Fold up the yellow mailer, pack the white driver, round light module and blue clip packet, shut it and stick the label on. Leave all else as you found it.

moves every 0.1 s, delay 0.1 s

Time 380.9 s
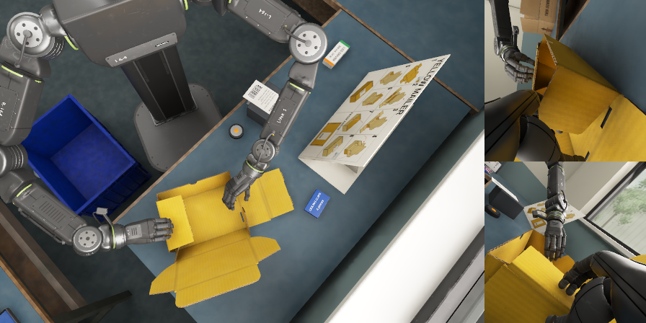C575 R444740265545589508587454520034t512516605i518563606m504563605r489563602l476565592e353692303 L499751285509579440595512530038t512486605i518435606m503435605r489435602l477433592e543676372

L503501490493500498500
L503500490493500498500
L503500490494500498500
Rm500488498 L502500493495499498500
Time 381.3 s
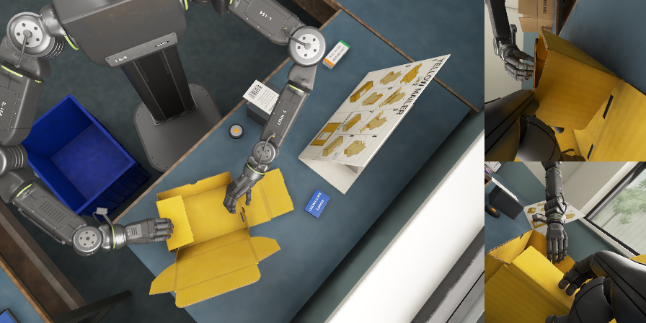C575 R444740265545589508587454520034t512516605i518563606m504563605r489563602l476565592e353692303 L500752282511574434595512529038t512486605i518435606m503435605r489435602l477433592e543680373

Rm500488497 L502500495
hold
Rm500488497
hold
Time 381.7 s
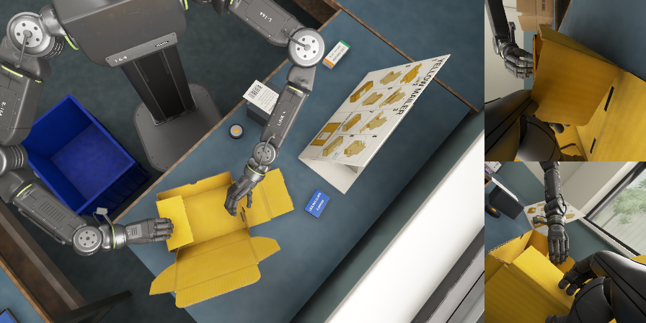C575 R444740265545589508587454520034t512516605i518563606m503563605r489563602l476565592e353692303 L501751280512572432595512530038t512486605i518435606m503435605r489435602l477433592e543683374

hold
Ri500499499m500488498 L496496505504499500500t500493500i500505500m500505500r500504500l500502500
L494493510508498500500i500511500m500510500r500510500l500508500
L492495515512496499500t500493500i500506500m500508500r500511500l500510500
L494500515514495498500t500494500i500507500m500505500r500505500l500508499
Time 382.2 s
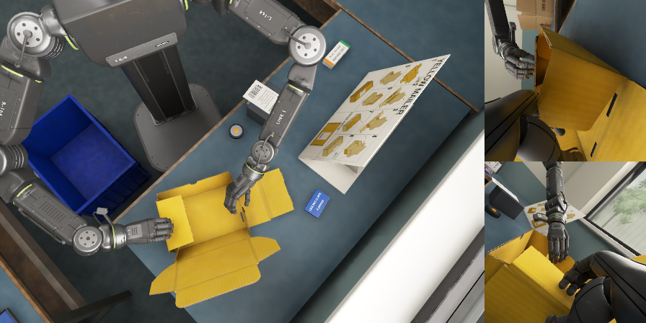C575 R444740265545589508587454520034t512516605i518562605m503563605r489563602l476565592e353692303 L500750282513575435594511531026t512481605i518442606m503442605r489441602l477438592e543679373

L496506512512496498500t501494499i500504499r500503500
L498509507508498499500t502481494i500512497m500504499
Ri500500501m500488499 L499511503t500495499i500503499m500501500
L500511499t499503501i500498501m500501500
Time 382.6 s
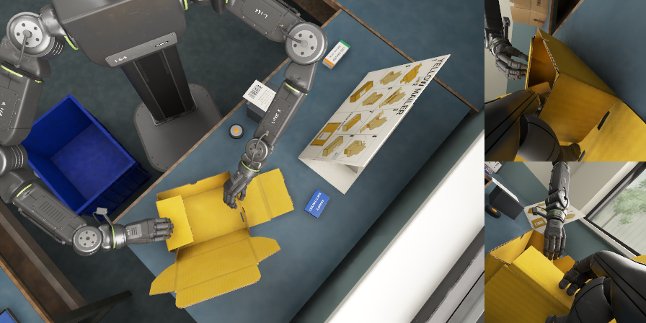C575 R444740265545589508587454520034t512516605i518562605m503563605r489563602l476565592e353692303 L499752286517582445593505536007t513468603i518451604m504446605r489445602l477444591e541669368

L501509495499500499500
L502506492497500499500i500497501
L503504490495500498500t500502500
Ri500500499m501488498 L503503490494500498500
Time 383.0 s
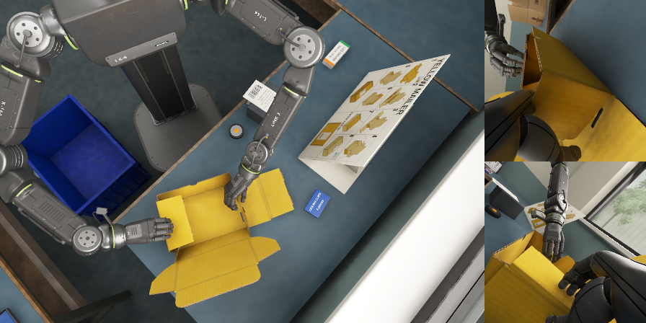C575 R444740265545589508587454520034t512516605i518563606m503563605r489563602l476565592e353692303 L499755285517581445593505536016t512475605i518447606m504446605r489446602l477444591e540672367

L504502490494500498500
L504501491495500498500
L503501494496500498500
hold
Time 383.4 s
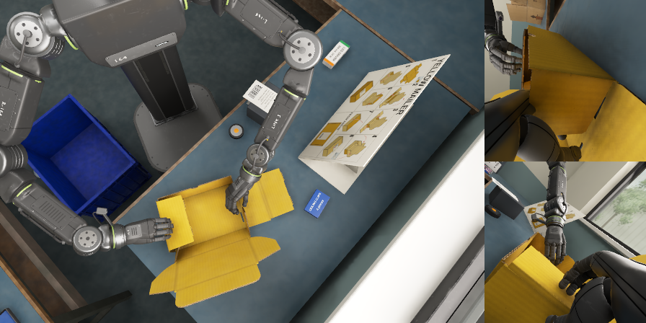C575 R444740265545589508587454520034t512516605i518562605m503563605r489563602l476565592e353692303 L501755282519578440593505536016t512475604i518447606m504446605r489446602l477444591e540676368

Rm500487498
hold
hold
L501499498495500498500
L502497497490500497500
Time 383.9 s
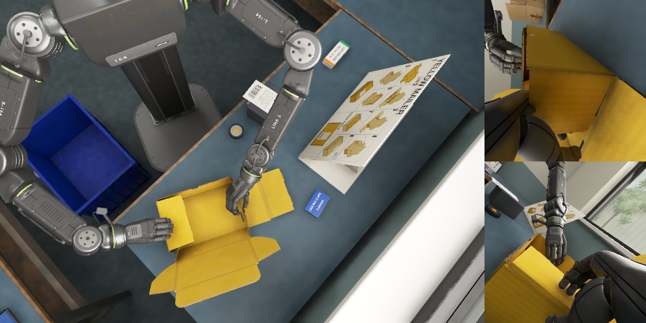C575 R444740265545589508587454520034t512516605i518563605m503563605r489563602l476565592e353692303 L501755281520577439593505536016t512475604i518447606m504446605r489446602l477444591e540677368

L503494496485500495500
L503493496483500495500
L503492495482500494500
L502492495482500494500
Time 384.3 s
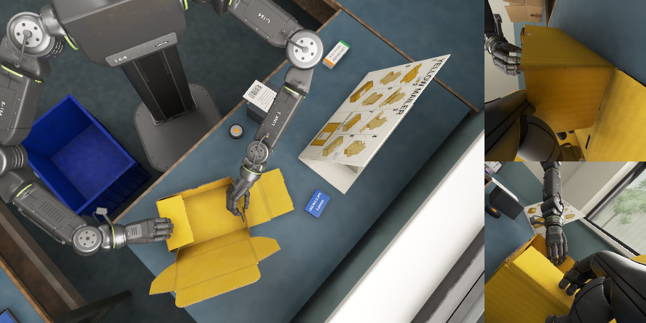C575 R444740265545589508587454520034t512516605i518563605m503563605r489563602l476565592e353692303 L502753280522567430593506535016t512475604i518447606m504446605r489446602l477444591e542683373

L502494496
hold
L501499499497500499500
Rm501487497
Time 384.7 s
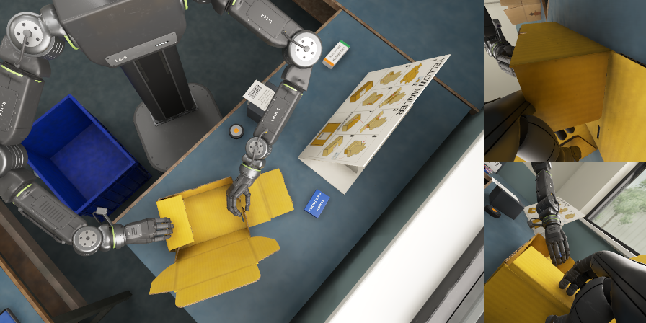C575 R444740265545589508587454520034t512516605i518563605m503563605r489563602l476565592e353692303 L502750278525555420594506534016t512475604i518447606m504446605r489446602l477444591e542692379

hold
hold
hold
R496506499500498503500 L499499499498500500500t500499500i500502500m500501500r500501500
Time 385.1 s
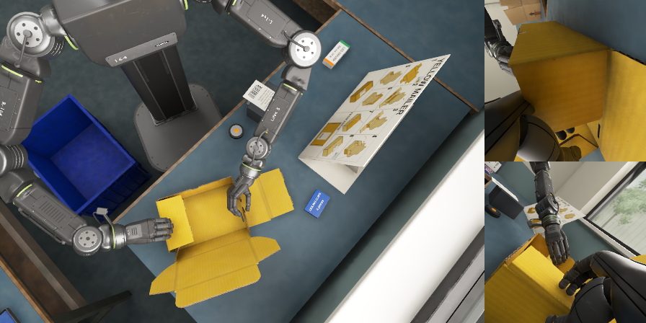C575 R444740265545589508587454520034t512516605i518563605m504563605r489563602l476565592e353692303 L503750278526554420594506534016t512475604i518447606m504446605r489446602l477444591e542693380

R494504498500496502500 L499499498498500499500t500496500i500506500m500505500r500505500l499504500
R495503498 L499499498498500499500
R497502500500498502500 Lt500496500i500507499m500505500r500505500l500504500
R499503501m500490499 L499500500t500496500i500507500m500505500r500505500l500504500
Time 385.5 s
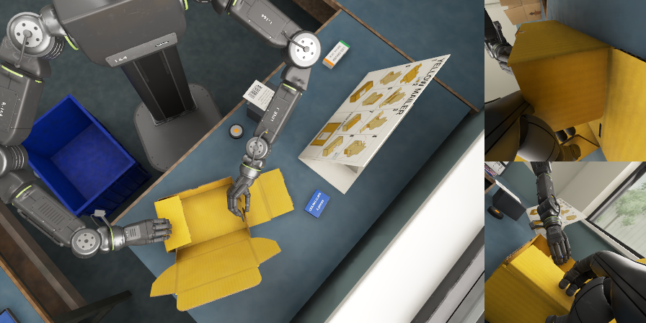C575 R443739265545589509586455523033t512516605i518563605m504560604r489563602l476565592e354692303 L503750278526553419594506534010t512472604i518451606m504450605r489449602l477447591e542694380

Rm500493500 Lt500496500i500506500m500505500r500505500l500504500
Rm500496501 Lt500496500m500505500r500505500l500504500
Rm500498502 Lt500499500m500501500r500505500l500505500
Rm500500502 L499502502503500501500t501490497i499506498m500501499r500507500l500509500
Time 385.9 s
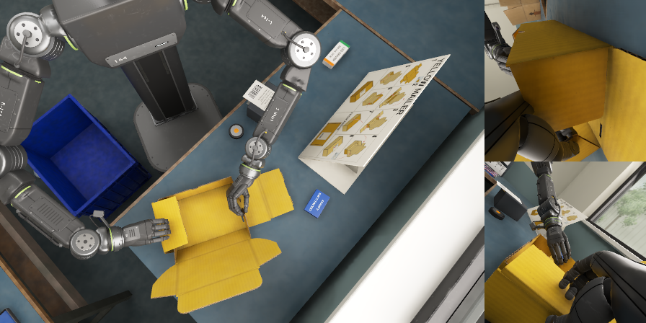C575 R443739265544590509587455523031t512516605i518563605m503555603r489563602l476565592e354691302 L502750277526552419594506534001t512470605i518457606m503455606r489455602l477451591e542694380

Rm500501503 L498504503507500503500t503481492i499510496m500503497r501503499
Rm501502502 L498507504511500504500t504475488i499513494m500505497r501505498
L498508504514500505500i499511495r501506497l501501500
Rm501499500 L498509505516500505500t506474488i500511495m500504499r501504498l502502499
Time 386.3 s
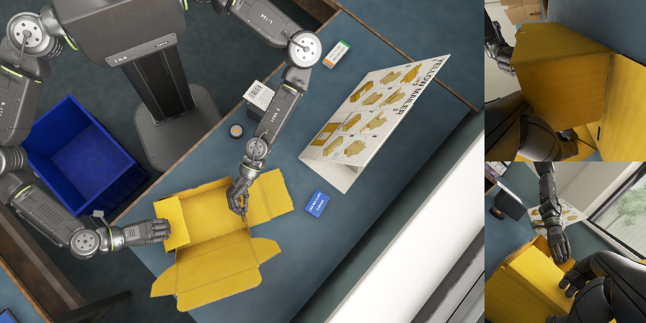C575 R443739265544590509587456523033t512516605i518563605m503561606r489563602l476565592e354691302 L502751278525558422594506534000t510469604i517459605m503457604r489457603l475458592e543690378

Rm500498500 L499509504516500505500t507475489
L500509504515499505500l500502499
Rm500498500 L501509503514499505500t508475489
Rm500498499 L501508502512499505500t509475489r500503499l498501500
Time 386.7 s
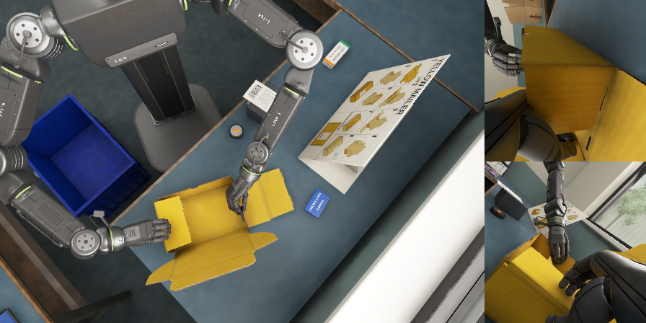C575 R443740265543590509587456523034t512516605i518563605m504562606r489563602l476565592e354691302 L501753280521571433594505535000t509469604i514459605m503458604r490457602l477457592e542681371

Rm500499499 L501506501510499504500
hold
Lt510475489m501503499l498502499
hold
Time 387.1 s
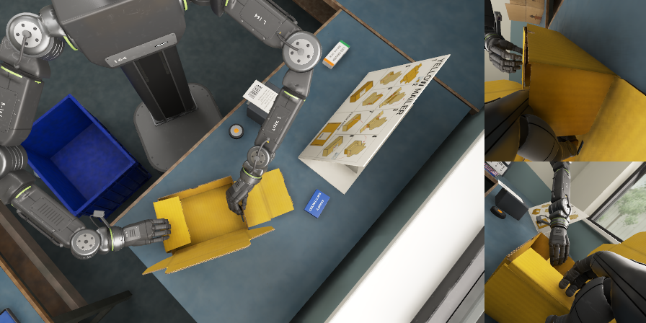C575 R443740265543590509587456523033t512516605i518563605m503561605r489563602l476565592e354691302 L501755281519579441593504535000t509469604i514460605m503458604r489457603l477457592e540675367

Rm500501500 Ll497502499
hold
hold
Lt511464480i501517492m500506497r501505498l496502500
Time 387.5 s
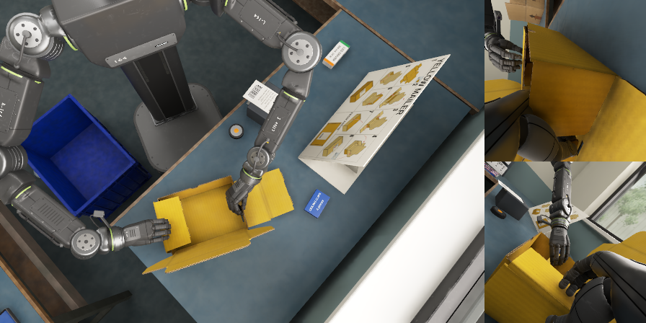C575 R443740265543590509587456523034t512516605i518563605m503562605r489563602l476565592e354691302 L501755281519579442593504536000t509469604i514460605m504458604r489457603l476457592e539675366

Lt512459473i501520489m500508495r501506497
L502504501503500502500t513459472i500521488
L502505501505500503500i498520489l496503499
Rm500501501 L502506501507499503500i498519490m502508496l496504499
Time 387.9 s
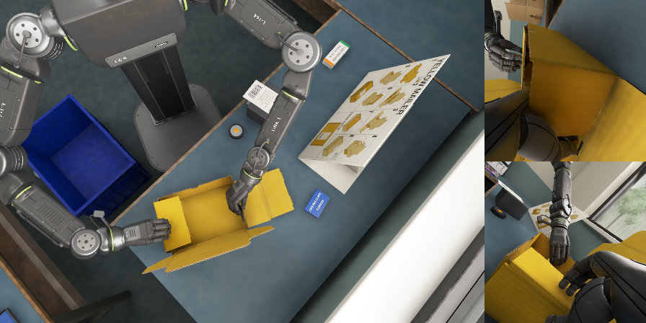C575 R443740265543590509587456523034t512516605i518563605m503562605r489563602l476565592e354691302 L501755281519579442593504535000t510468604i517460605m502458604r489457602l476456592e539675366

L502506501507499503500
L502507501508499503500
L503507502507499503500
hold
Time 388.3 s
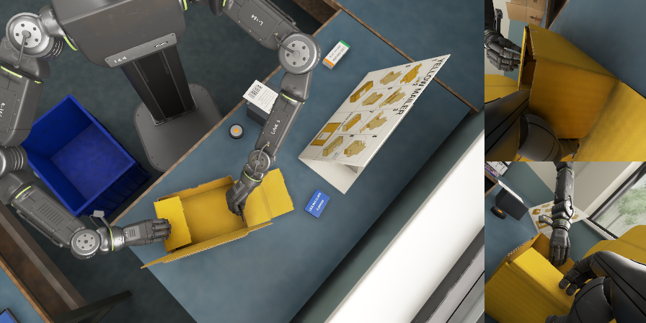C575 R442740265543590509587456523034t512516605i518563605m503563605r489563602l476565592e354691302 L500756281516584448594504535000t510468604i518460605m501458604r489457602l475456592e538672363

hold
hold
L502504501
hold
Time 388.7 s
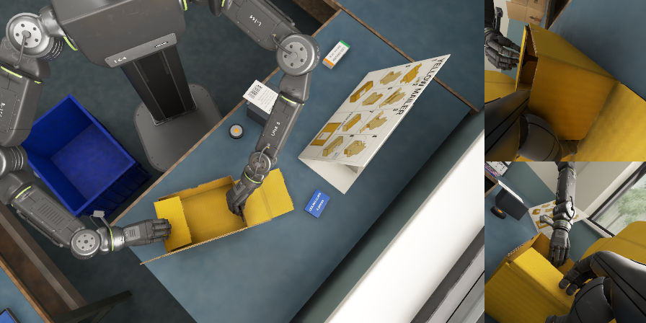C575 R442740265543590509587456523034t512516605i518563605m503563606r489563602l476565592e354691302 L500757281516585450594503535000t510468604i518459605m501458604r489457602l475456592e537671362

Rm500499500
hold
R503501500499500500500
R505503499497500499500 L502504502498499500500
R508504500495500499500 L502505502496499500500
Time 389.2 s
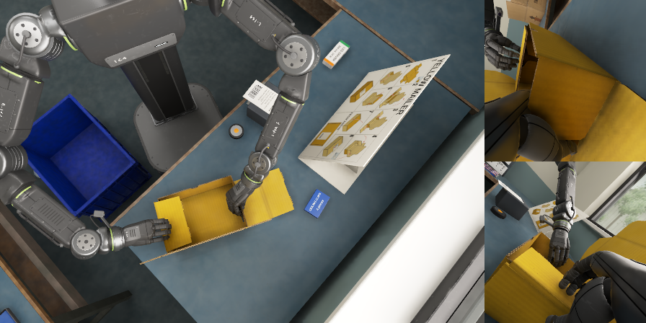C575 R443740265543590509587456523034t512516605i518563605m503563605r489563602l476565592e354691302 L500757281516585450594503535000t510468604i518459605m501458604r489457602l475456592e537671362

R510504502493500499500 L502505502495499499500
R511504505491500500500m500499500 L502505502495499499500
R510504506489501501500
R509507506488502504500i500500501 L502505502
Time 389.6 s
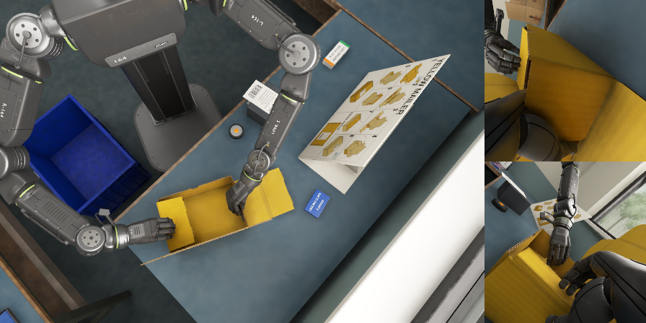C575 R446742265544590501586457527034t512516605i518563605m503563605r489563602l476565592e354692303 L500757281517583446593504535000t511468604i518459605m501458604r489457602l475456593e538673364

R507510505487502508500
R505510504488502508500e501489495 Lt513460473r502505498l498505498
R503506502492502506500m500500499
hold
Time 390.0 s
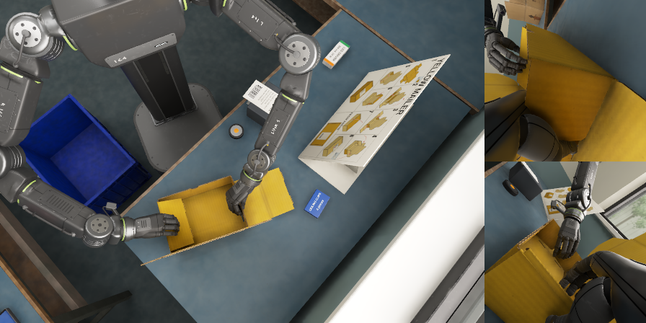C575 R448745266537592487590468530034t512516605i518564606m503562605r489563602l476565592e353690302 L501757281518583446593503536000t511468604i518459605m501458604r489457602l475456592e538673364

Rm500501500
Ri500498500
hold
R501501500499500501500
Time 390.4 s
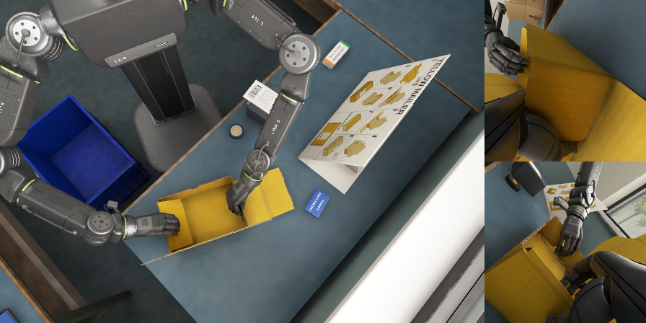C575 R448745266536592485590470530035t512516605i518563606m503563605r489563602l476565592e353689302 L501757281518583446593503536000t511468604i518459605m502458604r490457602l475456592e538673364

R503506500496501505500i500498499
R504512500493502509500
R505516501490503513500
R505516501489505515500
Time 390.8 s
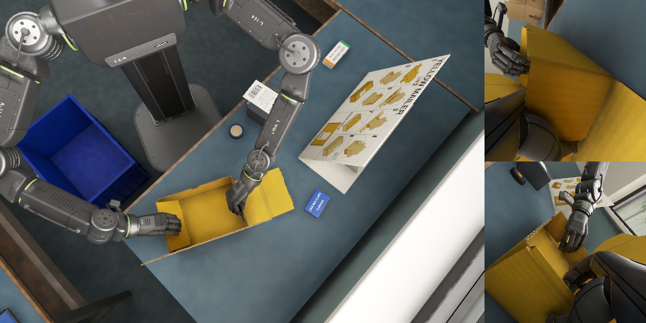C575 R448747265530593481593477530034t512516605i518562605m503563605r489563602l476565592e354687301 L501757281518583446593503536000t511468604i518459605m502458604r490457602l475456592e538673364

R504514502489505515500
R503511501491505513500 Lt513460472i498518490m503509495r500505497l499505499
Ri499499500
hold
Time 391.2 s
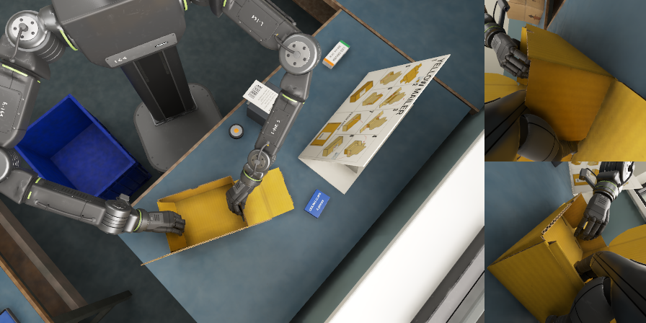C575 R449752265513594469596495526034t512516605i518562605m503563605r489563602l476565592e359680297 L501757281518583446593503536000t512468604i518459605m504458604r489457602l475456592e538673364

R500501501 Li498519490m499508497r501504498l499505498
Ri500499501
hold
Lt512461473i498520489m499509495
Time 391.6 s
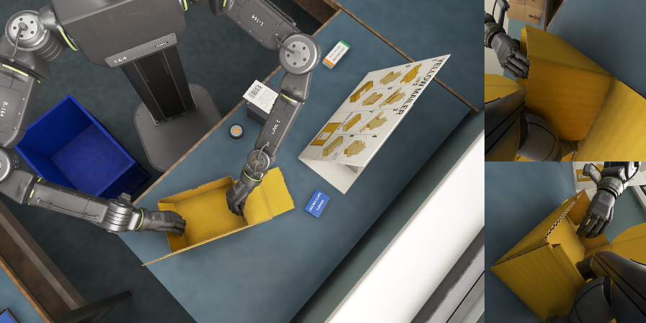C575 R449752265512594468597497526035t512516605i517563605m503563605r489563602l476565592e360679297 L501757281518583446593503536000t512467604i518458605m505457605r489456602l476457592e538673364

Ri501498500
R499499500499500501500t500506500m500495500r500495500l501496500
R497498500
R495497500499500500500m500499500r500495500l500496500
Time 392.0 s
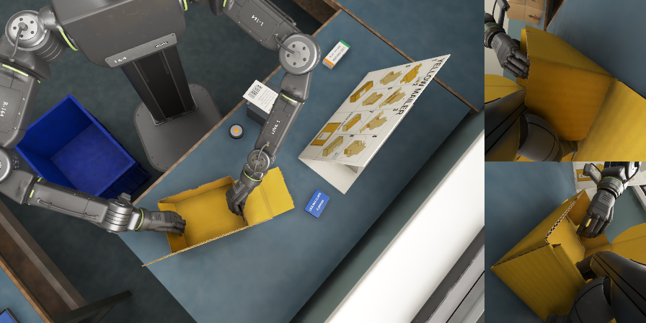C575 R448752265511594467597497526032t512518605i517563606m503562606r489561602l477563592e360679297 L501757281518583447593503536000t512467604i517458605m502457604r489457602l475457592e538673364

R494497500t500505500m500501500r500499500l500496500e497496500 Li498520490m503509495l500505498
R494497499t500505500l500495500e497496500
R494497499i500498499m500499499l500495500e498498500
R495497499t500505500l500495500
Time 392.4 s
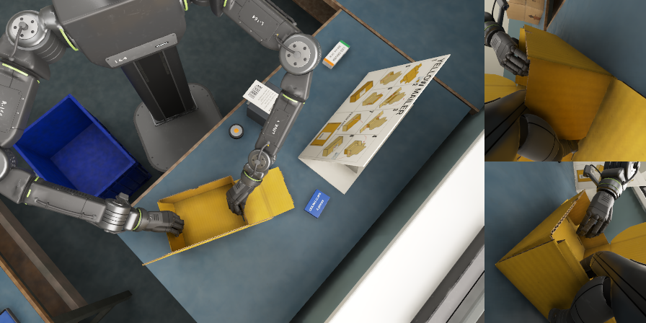C575 R447752265512594467597497526028t513525605i518565606m503565606r489562603l477558592e359677297 L501757281518583446593503536000t513467604i518458605m507458604r490457602l476457592e538673364

Rt500505500i500497499m500498499r500498499l500499500
Rt500505500i500499500m500499500
Rt501508497i500494499m500496499r500497499l500503499
R498500499t503524489i499484497m500490498r501494499
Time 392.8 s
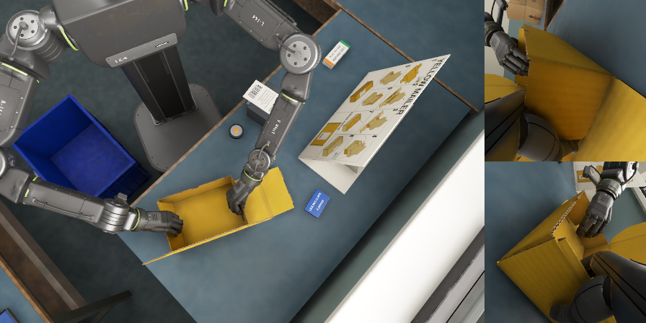C575 R446751265512594467596497526026t513528605i518567606m503566606r489564603l477559592e358677297 L501757281517582446593503535000t513467604i518458605m507458604r490457602l476457592e538673364

Rt506536477i499474493m500485495r501492498l500501500 Ll500505498
R499500500t506537475i499473492m500484495r501491498l500497500
Rm501485495r500490497
Rt507531479l500496500
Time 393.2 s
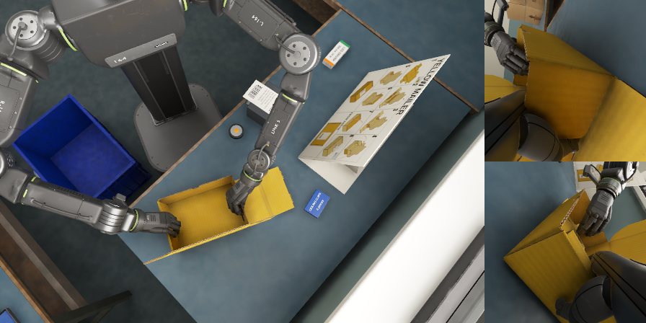C575 R445751264511594467597497526009t512538601i517558605m503560605r490560602l477560592e358677297 L500757281517582446593504535000t513467604i518458605m507458604r490457601l477458591e538674364

Rt507529481r500491498l500495499
Lm497510495l501504498
Rm500490496
Rt507528483i500483494m500491497l500497500
R504502501t506521489i500487496m500493498r501493498
R506505500499499500500t505515493i500491497m500496498r500494499
R506508500t504511496i500494498m500497498r500495499l500498500 Lm497511494l502504498
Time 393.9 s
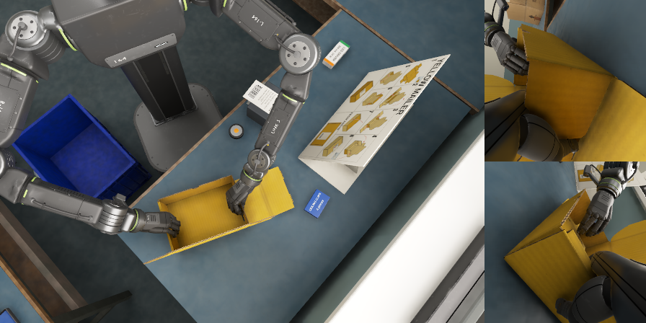C575 R445752264511594467597498526008t512537601i518557605m504558605r489559602l477559592e358677297 L501757281517582446593504535000t513467604i518458605m507458604r490457601l477458591e538674364

R504510500t504509497i500496499m500498499
R502511501500500499500t503508497i500497499
R501511501t503507497i500498499m499500500l501500500
R501512502t503507498i500499500r500497499 Lm499510494r500503499
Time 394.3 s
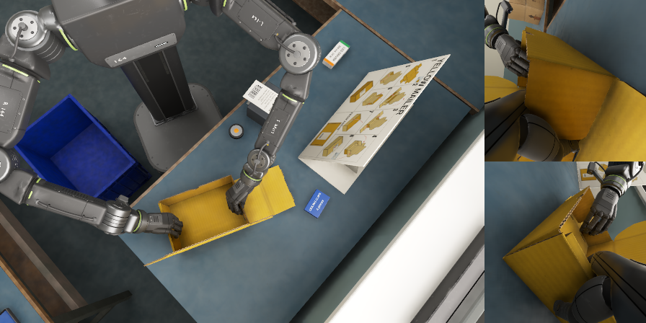C575 R447754264512593466596498527011t512534603i518557604m504558604r489558602l477558592e360679297 L500757281518582446593503536000t513467604i518458605m505458604r490458601l477458591e538673364

R501513501t503506498
R501511501t503506499
R501510501i500499500r501498500l499500500 Lm500509495
R500510501m501500500
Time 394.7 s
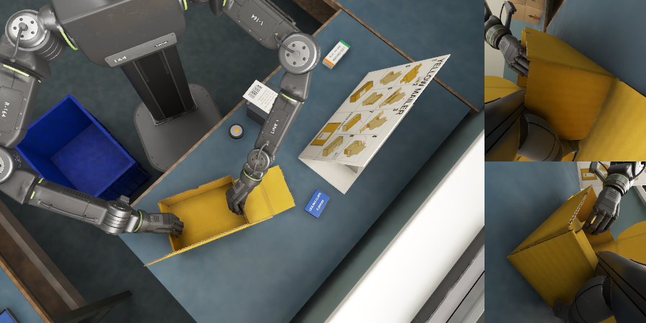C575 R447756264512593466596497527013t512533603i518557605m503558604r489557602l478558592e360681297 L501757281518582446593503536000t513467604i518458605m504458604r489457602l477458591e538673364

Rt502510496i500498499m501499500r501499500 Lm501508496
Rr500499500 Li498519490m502506497
Rl500499500
Rt502510497
